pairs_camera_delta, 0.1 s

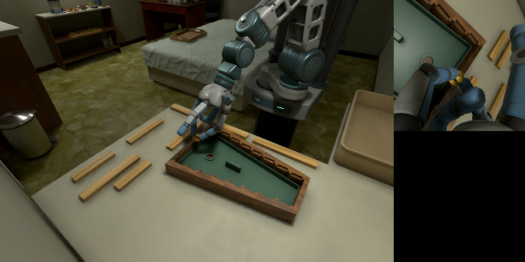R 6 5 657, -43 87 22, -77 -48 41, 9, tips 0 -15 158, 107 0 151, 0 13 160, 23 0 98. Base. Camera 507, -1 -78 -63

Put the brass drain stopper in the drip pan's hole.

position x=+32 y=+23 z=-9 rotation rx=+1.2 ry=-2.0 rz=+0.1 grip=-9 thumb thumb_x=+0 thumb_y=+8 thumb_z=-4 index index_x=-1 index_y=+0 index_z=+0 middle middle_x=+0 middle_y=-12 middle_z=-6 ring ring_x=+0 ring_y=+0 ring_z=+0
